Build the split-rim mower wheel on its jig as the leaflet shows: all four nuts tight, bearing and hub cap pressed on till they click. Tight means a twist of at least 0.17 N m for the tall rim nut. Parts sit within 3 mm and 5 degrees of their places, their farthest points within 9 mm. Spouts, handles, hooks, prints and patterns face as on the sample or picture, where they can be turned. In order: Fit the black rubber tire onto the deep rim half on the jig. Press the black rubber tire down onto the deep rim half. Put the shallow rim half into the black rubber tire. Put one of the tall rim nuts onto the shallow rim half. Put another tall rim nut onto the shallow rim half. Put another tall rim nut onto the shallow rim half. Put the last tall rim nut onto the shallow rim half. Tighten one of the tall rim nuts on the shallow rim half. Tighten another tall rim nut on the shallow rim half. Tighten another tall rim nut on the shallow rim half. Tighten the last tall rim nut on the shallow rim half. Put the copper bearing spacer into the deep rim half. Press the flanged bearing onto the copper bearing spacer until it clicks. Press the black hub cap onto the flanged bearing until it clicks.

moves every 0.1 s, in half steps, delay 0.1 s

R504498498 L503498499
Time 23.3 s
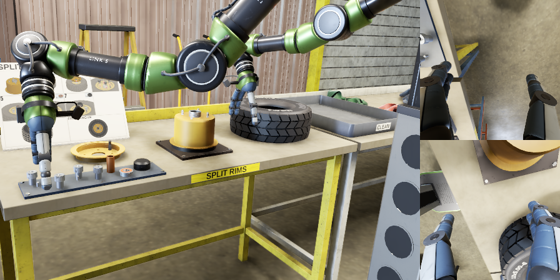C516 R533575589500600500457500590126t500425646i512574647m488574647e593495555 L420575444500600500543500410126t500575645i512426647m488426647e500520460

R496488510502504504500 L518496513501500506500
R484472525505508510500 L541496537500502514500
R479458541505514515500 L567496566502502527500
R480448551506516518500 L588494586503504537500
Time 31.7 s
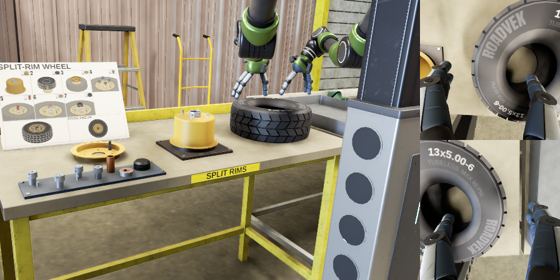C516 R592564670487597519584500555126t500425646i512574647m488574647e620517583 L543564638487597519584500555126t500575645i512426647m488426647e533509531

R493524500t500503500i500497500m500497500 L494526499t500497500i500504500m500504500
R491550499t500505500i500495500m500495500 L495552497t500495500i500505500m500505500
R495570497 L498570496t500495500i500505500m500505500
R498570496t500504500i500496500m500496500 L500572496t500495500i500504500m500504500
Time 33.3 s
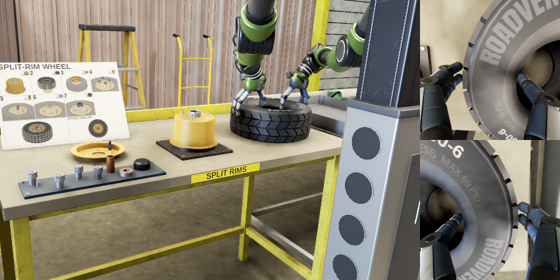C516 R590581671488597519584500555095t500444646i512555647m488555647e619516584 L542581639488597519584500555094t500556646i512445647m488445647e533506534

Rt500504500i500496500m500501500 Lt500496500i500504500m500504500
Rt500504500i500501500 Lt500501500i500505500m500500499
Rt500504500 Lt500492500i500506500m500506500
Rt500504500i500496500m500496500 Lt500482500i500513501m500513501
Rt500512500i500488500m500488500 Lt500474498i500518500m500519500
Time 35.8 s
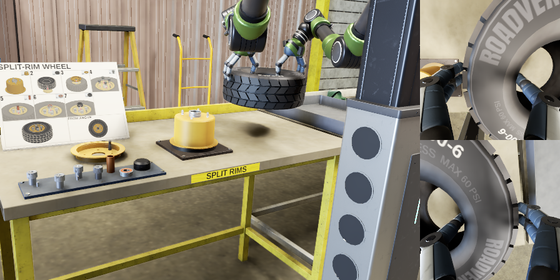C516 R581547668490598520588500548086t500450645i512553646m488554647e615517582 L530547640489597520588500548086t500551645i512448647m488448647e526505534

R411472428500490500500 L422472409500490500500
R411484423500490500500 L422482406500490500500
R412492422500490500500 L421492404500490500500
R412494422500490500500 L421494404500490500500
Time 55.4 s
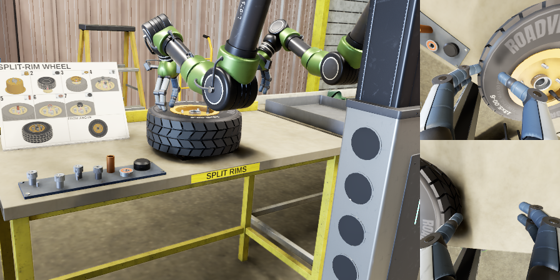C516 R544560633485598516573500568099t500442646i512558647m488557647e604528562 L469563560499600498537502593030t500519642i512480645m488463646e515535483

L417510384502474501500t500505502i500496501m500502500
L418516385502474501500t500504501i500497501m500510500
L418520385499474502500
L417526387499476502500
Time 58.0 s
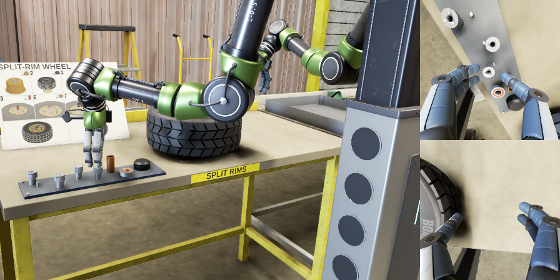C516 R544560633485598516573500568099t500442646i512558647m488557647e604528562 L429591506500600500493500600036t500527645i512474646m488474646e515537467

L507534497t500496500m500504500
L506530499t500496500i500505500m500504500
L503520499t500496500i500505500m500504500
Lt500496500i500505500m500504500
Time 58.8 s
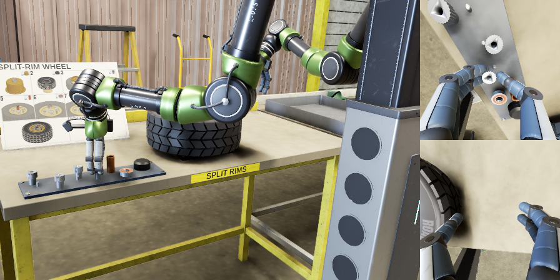C516 R544560633485598516573500568099t500442646i512558647m488557647e604528562 L430597505499600500492500600018t500519645i512484647m488483646e516537466

Lt500494498i500503498m500503499
Lt500489496i500505497m500504498
L503484499i500506498m500506498
L504458500i500507498
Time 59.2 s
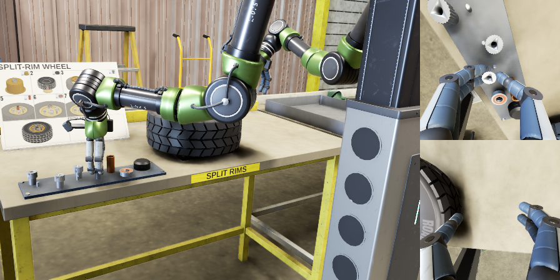C516 R544560633485598516573500568099t500442646i512558647m488557647e604528562 L430597505499600500492500600016t500517645i512485646m488483646e516537466

L512428515m500507498
L527406536t500493498
L545400561
L558406581
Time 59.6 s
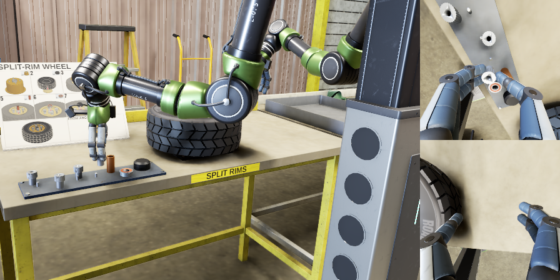C516 R544560633485598516573500568099t500442646i512558647m488557647e604528562 L432585509499600500492500600016t500517644i512485646m488483646e516537467

L568416595
L572426604
L576436609
L578444610
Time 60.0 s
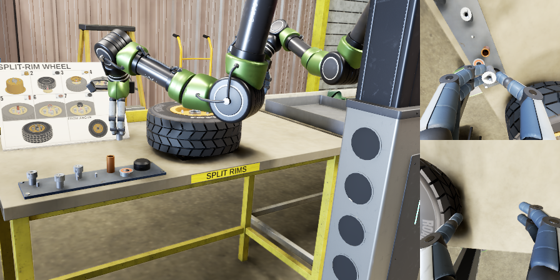C516 R544560633485598516573500568099t500442646i512558647m488557647e604528562 L443572525499600500492500600016t500517645i512485646m488484646e519538468

L578450613
L580454614
L580458614
L582462615
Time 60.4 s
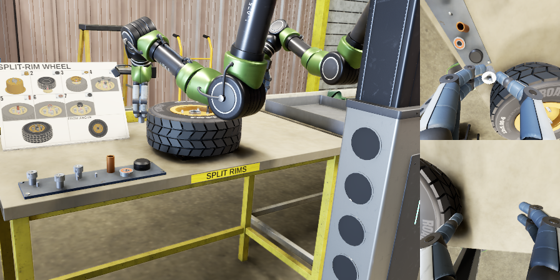C516 R544560633485598516573500568099t500442646i512558647m488557647e604528562 L455564543499600500492500600016t500517645i512485646m488484646e519537472

L581466616
L582470617
L582474617
L582480617
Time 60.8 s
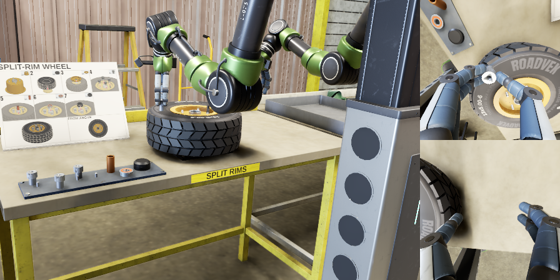C516 R544560633485598516573500568099t500442646i512558647m488557647e604528562 L468559563499600500492500600016t500517645i512485646m488484646e518536480

L582484617
L582488617
L581496616
L580508614
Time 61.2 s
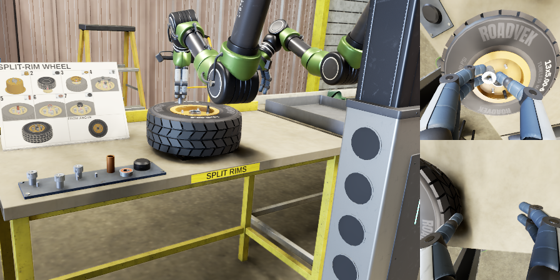C516 R544560633485598516573500568099t500442646i512558647m488557647e604528562 L481557583499600500492500600016t500517645i512485646m488484646e517533491

L571522598
L555536574
L534536547
L517526522
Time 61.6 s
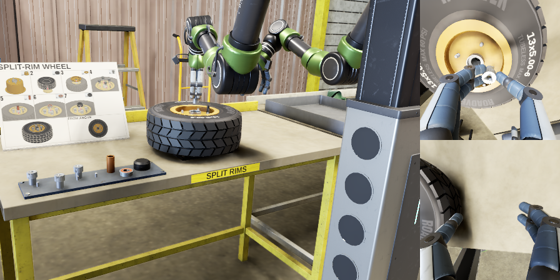C516 R544560634485598516573500568099t500442646i512558647m488557647e604528562 L491561599499600499492500600016t500517645i512485646m488484646e518529502

hold
hold
hold
hold
hold
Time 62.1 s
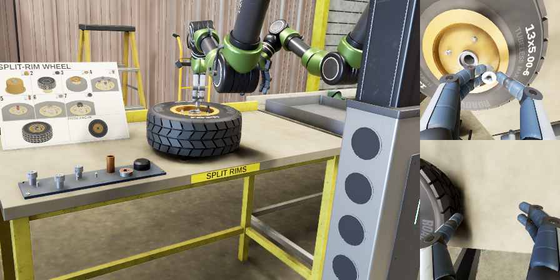C516 R544560633485598516573500568099t500442646i512558647m488557647e604528562 L493563601499600500492500600016t500517645i512485646m488484646e519528503

L500498496
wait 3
L500502493
L501506491
L501512491
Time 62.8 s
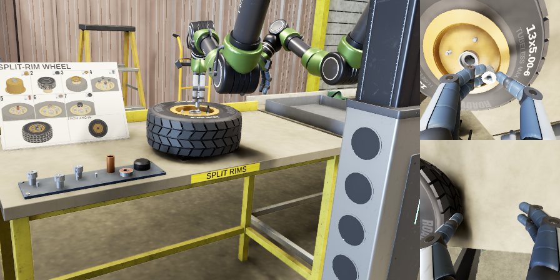C516 R544560633485598516573500568099t500442646i512558647m488557647e604528562 L493564601499600500492500600016t500517645i512485646m488484646e519529503

L501512494
L502514497
L501514498501506498500
L501512498500546500500
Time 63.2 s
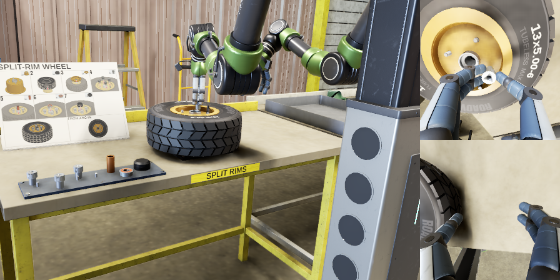C516 R544560633485598516573500568099t500442646i512558647m488557647e604528562 L493566600499600500492500600016t500517645i512485646m488484646e519529502

L500506496500590500500
L500500496500626500500
L500498496501642498500
L500498496501648498500
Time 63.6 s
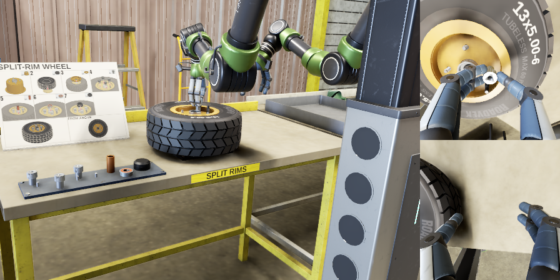C516 R545560634485598516573500568099t500442646i512558647m488557647e604528562 L493567600499600499540501592016t500519645i512487646m488485646e517528503

L500498496504640498500
L500496496502602497500
L500496496501558498500
hold
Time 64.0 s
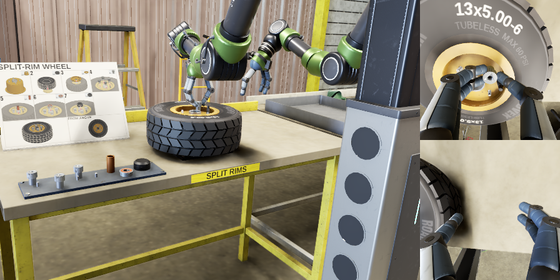C516 R544560634485598516573500568099t500442646i512558647m488557647e604528562 L493567600500600501590500544016t500519645i512487646m488485646e511522511

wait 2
L499498494
Lt500495498i500502499m500502499
Lt500499500i500501500m500501500
L499496494t500502500i500498500m500498500
L499494494t500503500i500497500m500497500
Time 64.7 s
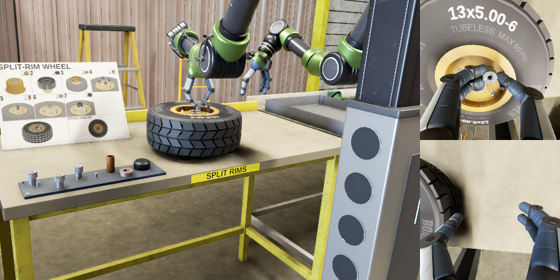C516 R544560633485598516573500568099t500442646i512558647m488557647e604528562 L493567600500600501592500539017t500519645i512486646m488485646e510521513

L496480491500498500500t500503500i500496500m500496500
L492454486t500507500i500490500m500491500
L475440465500494500500t500507500
L449448438500490500500i500493500
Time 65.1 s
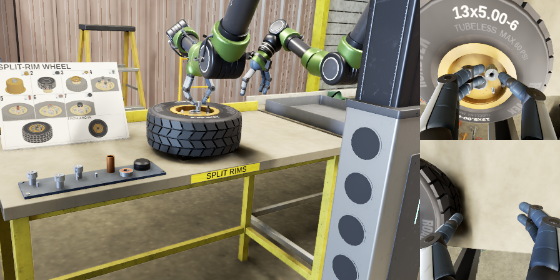C516 R544560633485598516573500568099t500442646i512558647m488557647e604528562 L493565599500600501592500539026t500524646i512482646m488480646e510521513

L428470408498486499500t500501500
L414490392498484499500t500499500i500498500
L410504387498482499500t500498500
L410514387500482500500
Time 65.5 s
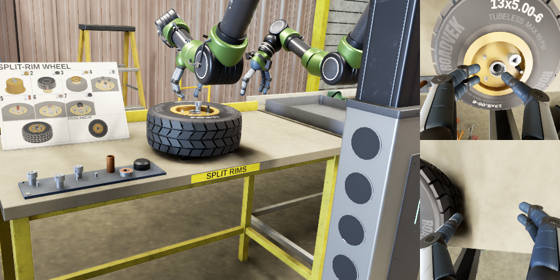C516 R544560633485598516573500568099t500442646i512558647m488557647e604528562 L483558587500600501589499545037t500528646i512475646m488475646e508525505

L412522388500482500500
L412526388500484500500
L413530389499484502500
L412530388499482502500
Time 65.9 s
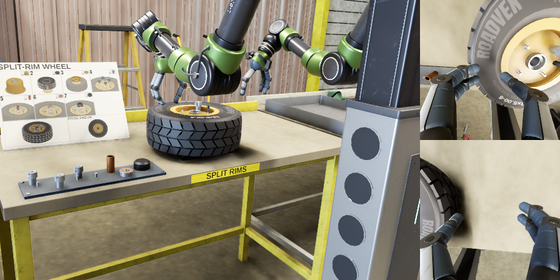C516 R544560633485598516573500568099t500442646i512558647m488557647e604528562 L468561569501600502584499554036t500527645i512474646m488475646e506529494

L413534389501482503500
L413534389501480503500
L415538390501480503500
L415540390501482503500
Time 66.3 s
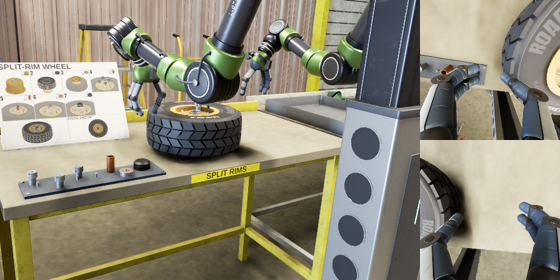C516 R544560633485598516573500568099t500442646i512558647m488557647e604528562 L454567551500600502578499562036t500527645i512474646m488475646e505532485

L414542392499482502500
L416542393499484502500
L416544393498484499500
L416546393497486498500
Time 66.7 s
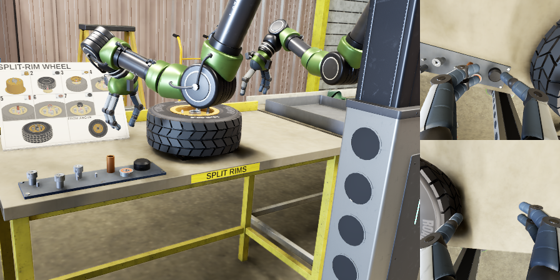C516 R544560633485598516573500568099t500442646i512558647m488557647e604528562 L440574533499600502571499570036t500527645i512474646m488475646e502533478

L417550394497488498500
L418554397497486498500
L426558407497486501500
L438558421499488502500
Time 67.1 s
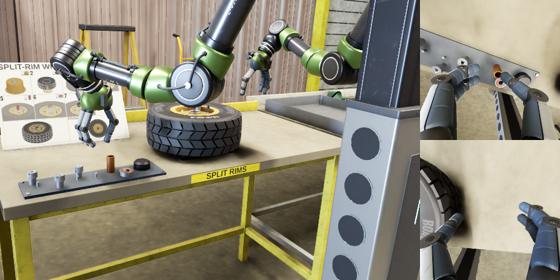C516 R544560633485598516573500568099t500442646i512558647m488557647e604528562 L426582516501600501566499575036t500527645i512474646m488475646e496531474

L459550444499492502500
L478530467
hold
hold
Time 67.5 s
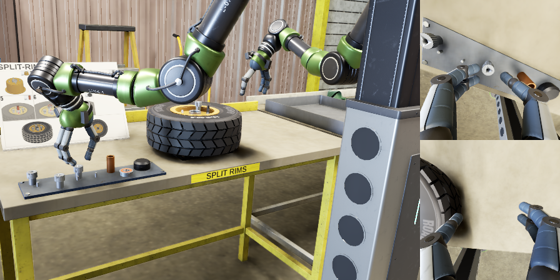C516 R544560633485598516573500568099t500442646i512558647m488557647e604528562 L417591505501600501561499579036t500527645i512474646m488475646e491529471

hold
hold
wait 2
L503498502
hold
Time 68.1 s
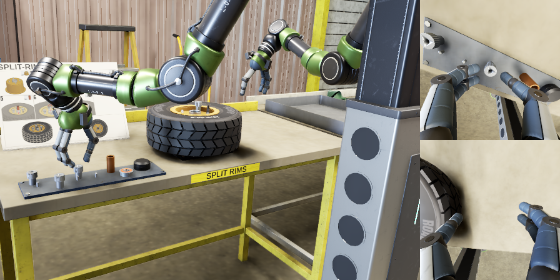C516 R544560633485598516573500568099t500442646i512558647m488557647e604528562 L417591504500600500561500579036t500527645i512474646m488475646e491529471

hold
hold
hold
L503508502t500495500i500504500m500504500
L503520502
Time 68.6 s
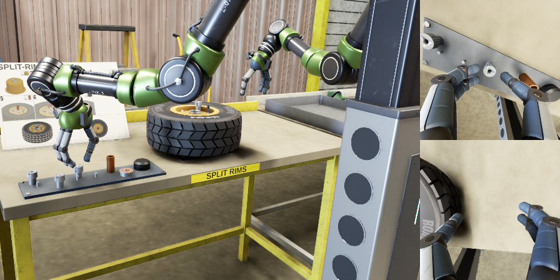C516 R544560633485598516573500568099t500442646i512558647m488557647e604528562 L417591505500600500561500579036t500527645i512474646m488475646e491529471

L503528502t500495500i500504500
L502526501t500495500i500504500m500504500
Lt500495500i500504500
L501508498t500495500i500504500m500504500
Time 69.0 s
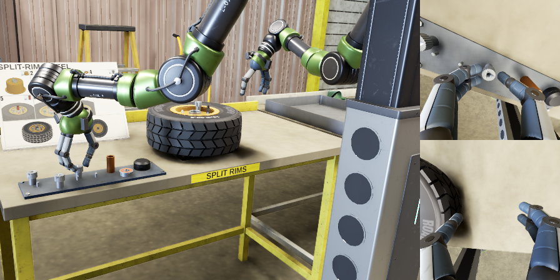C516 R544560633485598516573500568099t500442646i512558647m488557647e604528562 L417595505500600500561500579026t500521645i512478646m488479646e490529472

Lt500495500i500504500m500504500
Lt500495500i500504500
L503498499t500501500i500504500m500499500
Lt500497498i500502499m500502499
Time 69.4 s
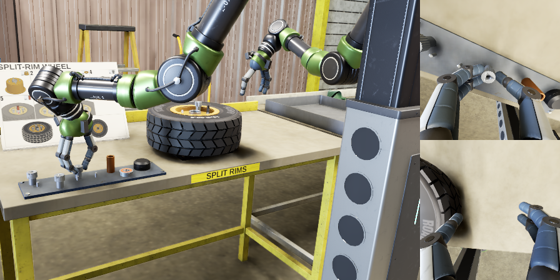C516 R544560633485598516573500568099t500442646i512558647m488557647e604528562 L417596505500600500561500579018t500517646i512482647m488482646e490528472

Lt500493497i500504498m500505498
Lt500490496i500505498m500506498
L503484502500498500500t500493498i500504499m500504499
L510460506i500505499
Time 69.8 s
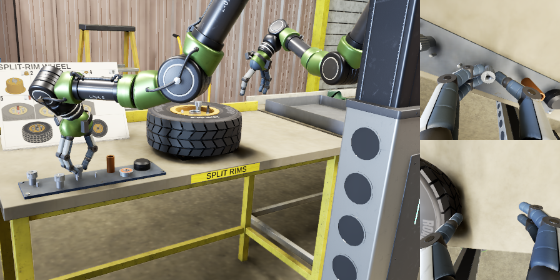C516 R544560633485598516573500568099t500442646i512558647m488557647e604528562 L417597505500600500561500579016t500516645i512482646m488482646e490529472

L526436523500494500500i500505498m500505499
L553424547500490500500i500506498
L577420569500486500500
L591424581500484500500t500492497i500507498m500507498
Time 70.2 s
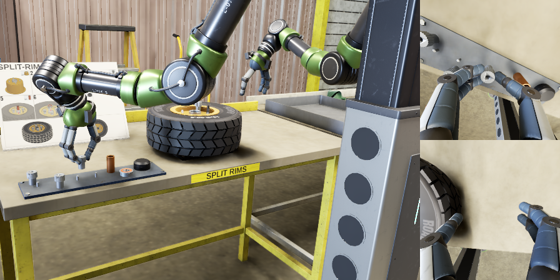C516 R544560633485598516573500568099t500442646i512558647m488557647e604528562 L420589508500600500559500581016t500515645i512482646m488482646e494530472

L599428588500484500500
L599434590500482500500t500491497
L601438591500482500500m500507498
L600442593503482499500
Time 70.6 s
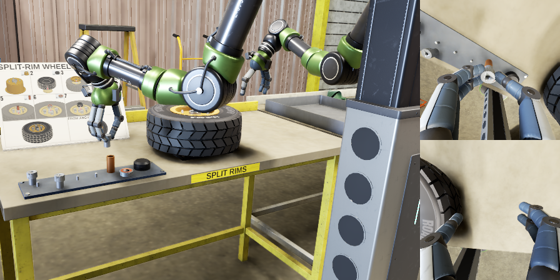C516 R544560633485598516573500568099t500442646i512558647m488557647e604528562 L435577523500600499551501586016t500515645i512483646m488482646e505534474

L602444594503482499500
L602446594503482499500
L604450593501482498500
L604452593501482498500
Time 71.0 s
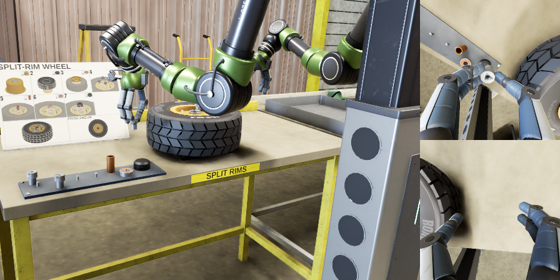C516 R544560633485598516573500568099t500442646i512558647m488557647e604528562 L451568539500600500542500591016t500515645i512482646m488482646e513536475

L605454596501482498500
L605458596500482500500
L605462596502482501500t500492497i500508497
L607464597502482501500
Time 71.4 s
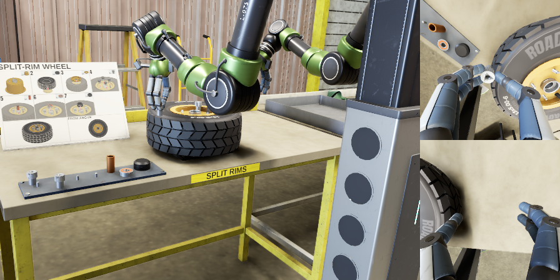C516 R544560633485598516573500568099t500442646i512558647m488557647e604528562 L468560555500600499532501595016t500515645i512482646m488482646e517536479

L606470599503482499500
L607476600501482498500
L607492597501482498500
L603508595501482498500
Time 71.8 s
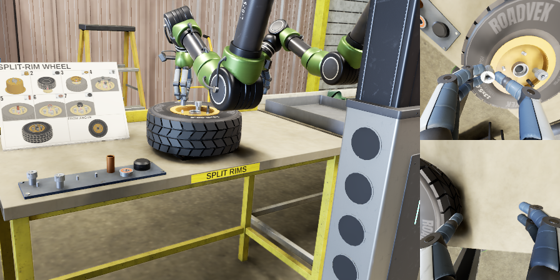C516 R544560633485598516573500568099t500442646i512558647m488557647e604528562 L485556571500600500522500598016t500515645i512483646m488482646e519535485

L590528579503484499500
L564546556502488501500
L538548531502492501500
L516532512
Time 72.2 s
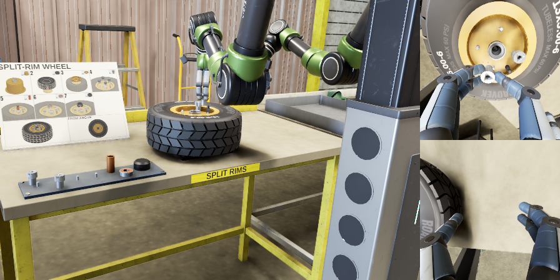C516 R544560633485598516573500568099t500442646i512558647m488557647e604528562 L500559586500600500513500599016t500515645i512483646m488482646e522534491

hold
hold
hold
hold
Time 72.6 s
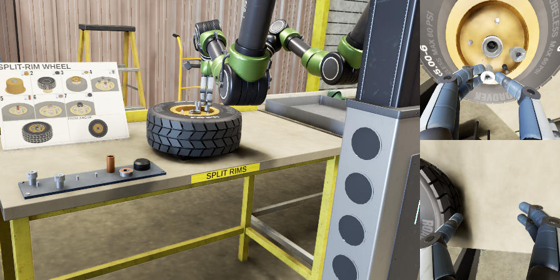C516 R544560633485598516573500568099t500442646i512558647m488557647e604528562 L502563588500600500511500599016t500515645i512483646m488482646e523534491

hold
hold
L500498496
hold
hold
L499498497
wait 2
L502504497
L502508497
L503514495
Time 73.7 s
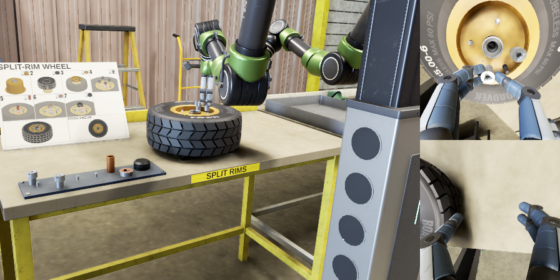C516 R544560633485598516573500568099t500442646i512558647m488557647e604528562 L501563588500600500511500599016t500515645i512483646m488482646e523534491

L502514497
L502514497
L501514498500508500500t500493497m500508497
L499510497500546500500
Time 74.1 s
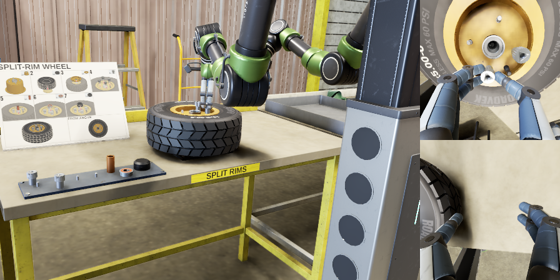C516 R544560633485598516573500568099t500442646i512558647m488557647e604528562 L502566587500600500511500599016t500515645i512483646m488482646e523534490

L500506496500590500500
L500500496500626500500
L501500494501642498500
L501500494501648498500i500506498m500505498
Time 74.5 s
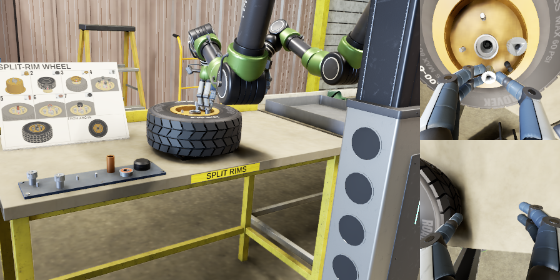C516 R545560633485597516573500568099t500442646i512558647m488557647e604528562 L502567587499600499548501588016t500517645i512484646m488484645e521533493

L501498494501642498500
L501498494501602498500
L500498496499558497500
hold
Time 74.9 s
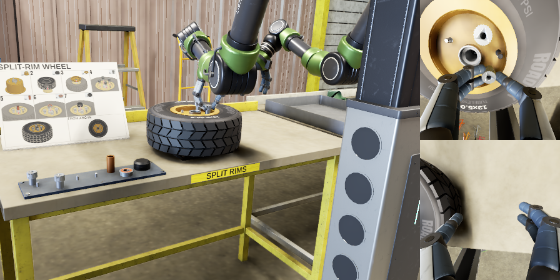C516 R544560634485598516573500568099t500442646i512558647m488557647e604528562 L502567587499600501595501530016t500517645i512484646m488484645e516529502

hold
hold
hold
Lt500495498i500503499m500503499
